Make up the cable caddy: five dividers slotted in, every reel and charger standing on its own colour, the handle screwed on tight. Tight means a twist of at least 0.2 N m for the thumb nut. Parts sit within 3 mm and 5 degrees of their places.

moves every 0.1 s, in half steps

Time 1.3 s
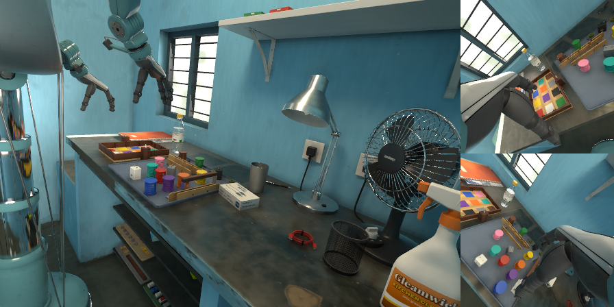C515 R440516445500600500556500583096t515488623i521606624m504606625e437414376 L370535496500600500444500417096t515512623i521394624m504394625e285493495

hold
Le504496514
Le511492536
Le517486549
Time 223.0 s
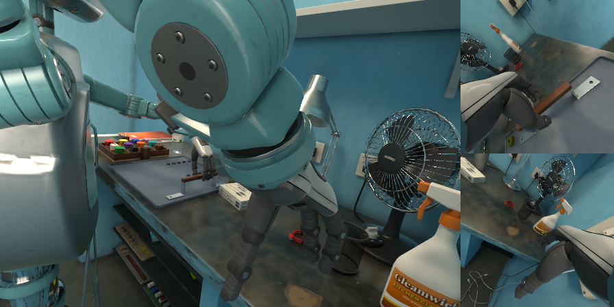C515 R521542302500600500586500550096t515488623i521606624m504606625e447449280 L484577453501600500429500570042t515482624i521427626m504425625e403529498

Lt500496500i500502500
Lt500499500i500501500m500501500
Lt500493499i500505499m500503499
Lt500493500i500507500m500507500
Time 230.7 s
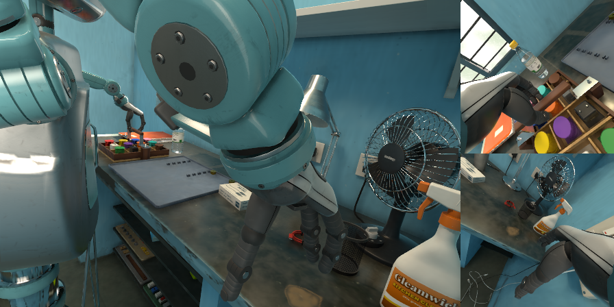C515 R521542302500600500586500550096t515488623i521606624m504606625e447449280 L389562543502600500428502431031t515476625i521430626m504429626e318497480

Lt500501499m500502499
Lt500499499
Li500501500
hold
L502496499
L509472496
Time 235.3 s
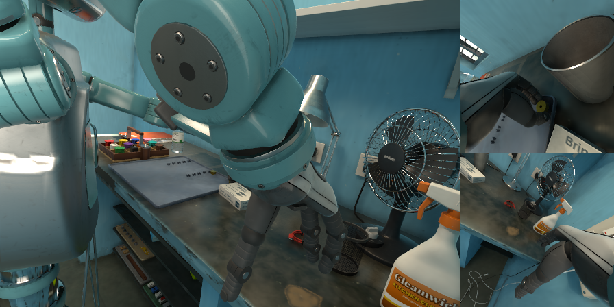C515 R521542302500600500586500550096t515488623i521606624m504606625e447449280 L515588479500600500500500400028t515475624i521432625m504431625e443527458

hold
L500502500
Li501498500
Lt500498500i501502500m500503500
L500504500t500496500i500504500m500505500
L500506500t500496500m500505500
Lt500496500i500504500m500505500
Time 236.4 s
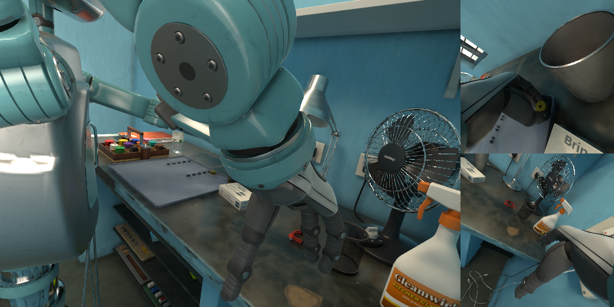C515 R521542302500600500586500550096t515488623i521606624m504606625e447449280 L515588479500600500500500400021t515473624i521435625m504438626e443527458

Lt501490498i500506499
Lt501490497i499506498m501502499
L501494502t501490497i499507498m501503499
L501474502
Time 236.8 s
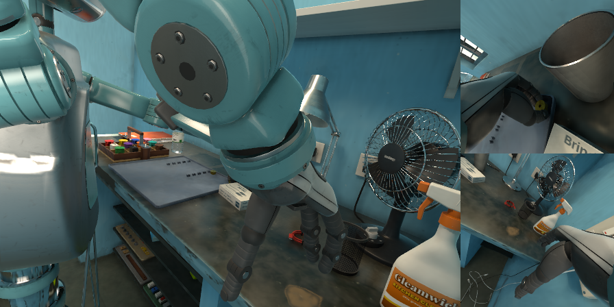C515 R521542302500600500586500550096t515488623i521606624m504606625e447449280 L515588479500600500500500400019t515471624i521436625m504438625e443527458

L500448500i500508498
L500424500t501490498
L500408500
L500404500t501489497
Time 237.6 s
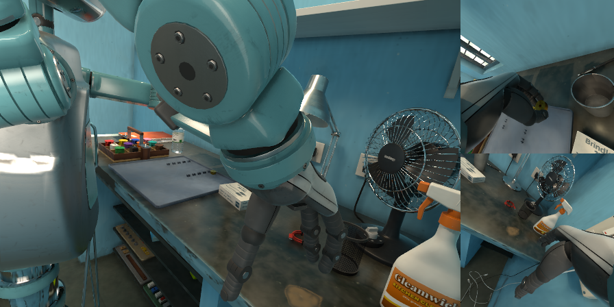C515 R521542302500600500586500550096t515488623i521606624m504606625e447449280 L515557479501600500500500400019t515471624i521436626m504438625e442513465

Li499510497
hold
Lt502486496
Lt502485496 B500501501
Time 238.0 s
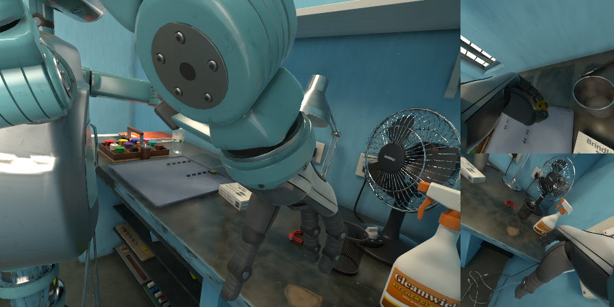C515 R521542302500600500586500550096t515488623i521606624m504606625e447449280 L515556479500600500500500400019t515471624i521436625m504438625e443512465

B498505511
B494513527
B489521544
B486526555
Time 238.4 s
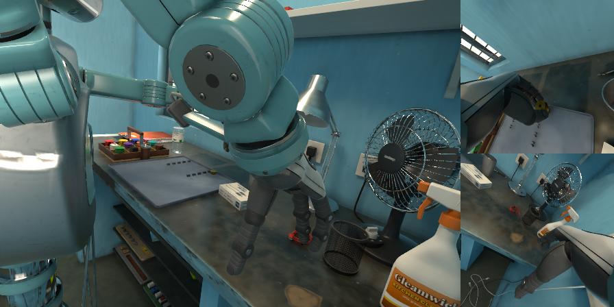C515 R522543314500600500582500557096t515488623i521606624m504606625e449449287 L503556491500600500508500400018t516470624i521436626m504438625e431512471

B485528559
B487526555
B490521544
B493513528
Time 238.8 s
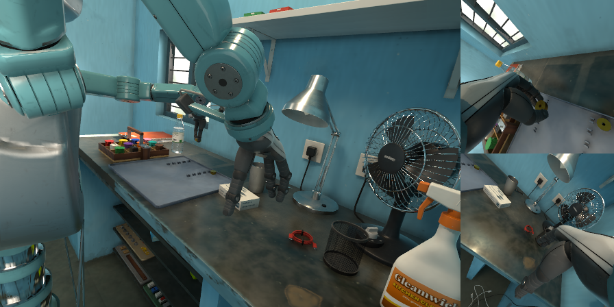C515 R518542343500600500572500570096t515488623i521606624m504606625e451448305 L470556515501600500524499403018t516470624i521436626m504438625e403512483

hold
hold
hold
hold
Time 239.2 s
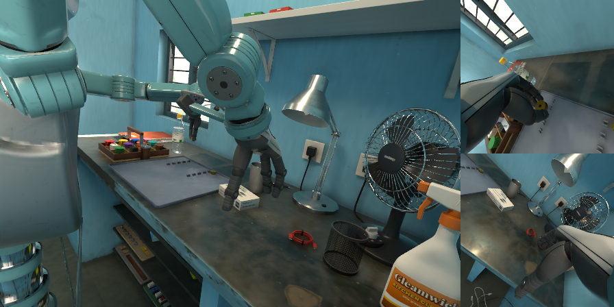C515 R518543345500600500571500571096t515488623i521606624m504606625e451449306 L467556516500600500525500403018t516470624i521436626m504438625e400512483

hold
hold
hold
hold
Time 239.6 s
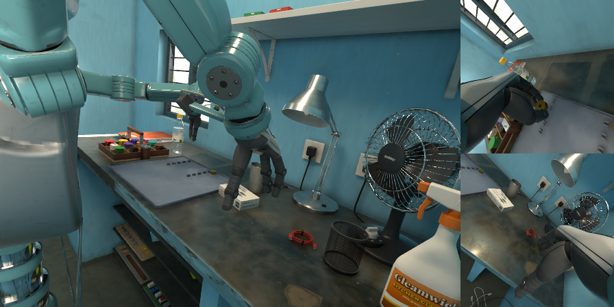C515 R517542346500600500571500571096t515488623i521606624m504606625e451449306 L467556516500600500525500403018t516470624i521436626m504438625e400512483

Li499511497
hold
hold
L479500502500502500500
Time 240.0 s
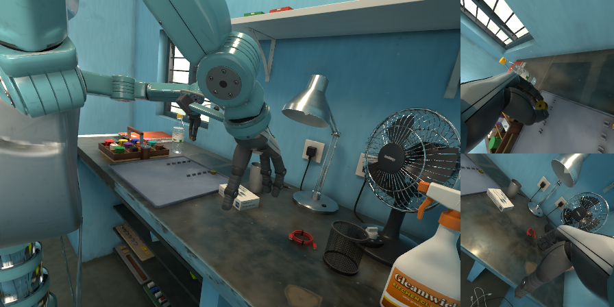C515 R517542346500600500571500571096t515488623i521606624m504606625e451449306 L467556516501600500526500403018t516470624i521436626m504438625e400512483

L449500507500504500500
L418500512500508500500
L399500513499512498500
L388500514499514498500e380500574
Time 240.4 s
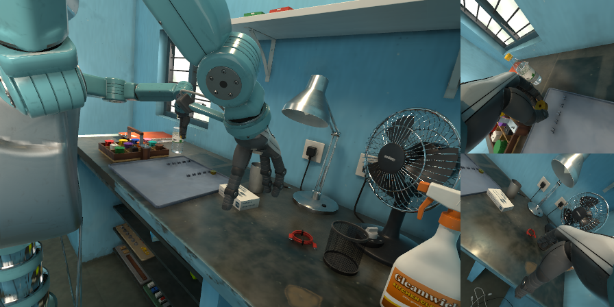C515 R517542346500600500571500571096t515488623i521606624m504606625e451449306 L452556518502600500520500402018t516470624i521436626m504438625e383516497

L386500515498516501500e374490561
L386500515498516501500e378490546
L386504513498516501500
L390514513498516501500
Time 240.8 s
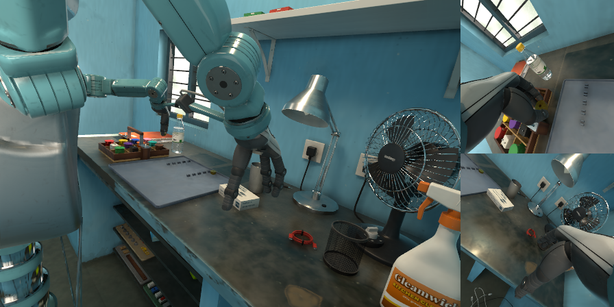C515 R517542346500600500571500571096t515488623i521606624m504606625e451449306 L428556521502600501508500400018t516470624i521436626m504438625e356514508

L396526512498514501500
L422542510498510501500
L455552507
L481540502i499512496m500503499
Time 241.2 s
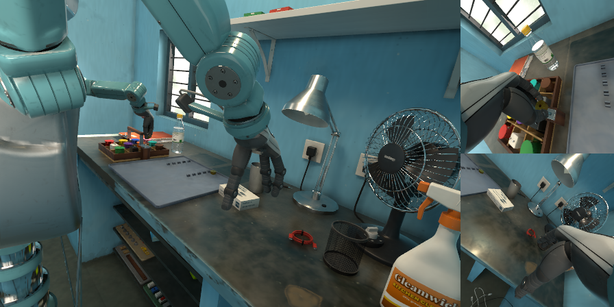C515 R517542346500600500571500571096t515488623i521606624m504606625e451449306 L411564523503600500500500400018t516470624i521436626m504438625e337517508

L496518500
hold
L500500500
hold
L500502500
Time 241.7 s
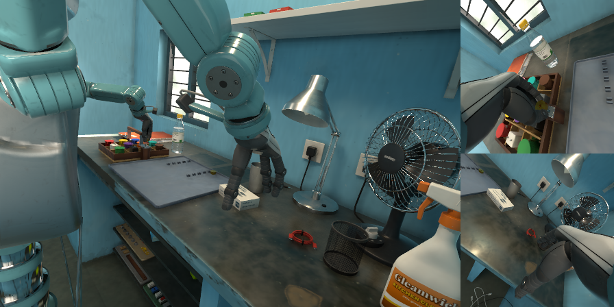C515 R517542346500600500571500571096t515488623i521606624m504606625e451449306 L410566523502600499501499400018t515470624i521436626m504438625e337518508

L500508500
L500512500
L500512500
L500510500
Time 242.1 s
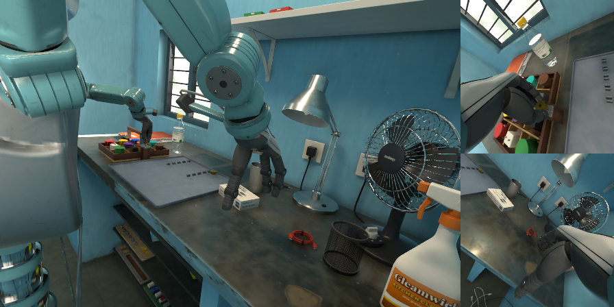C515 R517542346500600500571500571096t515488623i521606624m504606625e451449306 L410569523502600499501499400018t515470624i521436626m504438625e337519508

L500510500
L500512500
L500512500
L500510500
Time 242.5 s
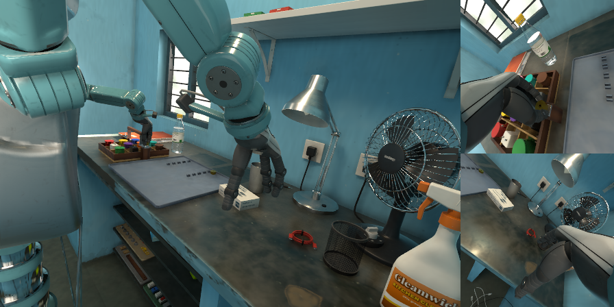C515 R517542346500600500571500571096t515488623i521606624m504606625e451449306 L410571523502600499501499400018t515470624i521436626m504438625e337520508

L500506500
hold
hold
L500502500500522500500e480488500
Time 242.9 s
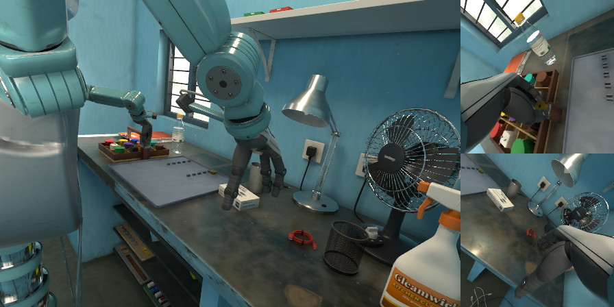C515 R517542346500600500571500571096t515488623i521606624m504606625e451449306 L410572523502600499499499400018t515471624i521436625m504438625e337521508

L500502500500548500500t502487496i500510496m500502500
L500502500500576500500
L500502500500598500500t501488497i500510497m500501500
L499502498500604500500i499509498
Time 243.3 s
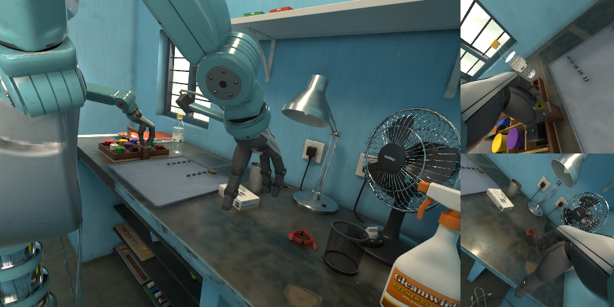C515 R517542346500600500571500571096t515488623i521606624m504606625e451449306 L410572523501600499443499418018t516471624i522437625m503438626e324517506

L499502498500602500500t500489497e446476486
L499502498498594501500
L499502498497586499500
L498502501499582498500
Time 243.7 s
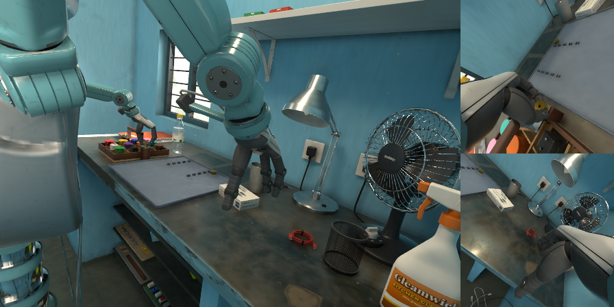C515 R517542346500600500571500571096t515488623i521606624m504606625e452448306 L410572523500600498404499471018t515470624i521436625m503437626e317514504

L498502501500582500500t501490497i500509497
L498502501500584500500
L500502500500574500500
L500500500499544498500
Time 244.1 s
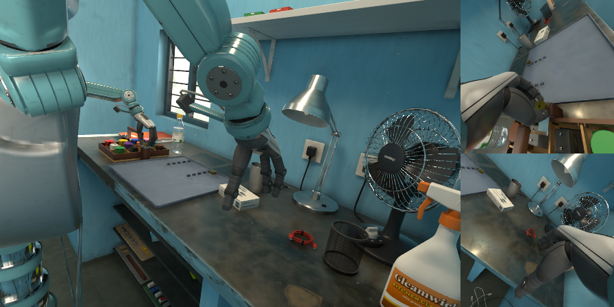C515 R517542346500600500571500571096t515488623i521606624m504606625e452448306 L410572523500600498403500524018t516471624i522437625m503438626e321515506

L499500498500516500500
Lt500490497m501502499
Lt500494498i499506498m501501499
L500502500500494500500t500496499i499504499m500501500
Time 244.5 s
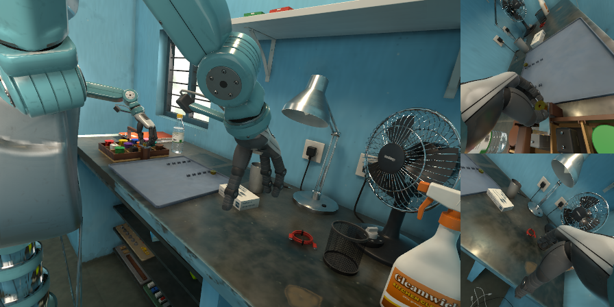C515 R517542346500600500571500571096t515488623i521606624m504606625e452448306 L410572523500600498404500527019t515471624i521437625m504437625e323516506

L500502500500476500500t500499500i500501500
L498502501501454502500t501500500i500499500m500499500
L498502501501434502500t501501500i500499500m500498500
L498502501500424500500t501502500i500498500m500498500
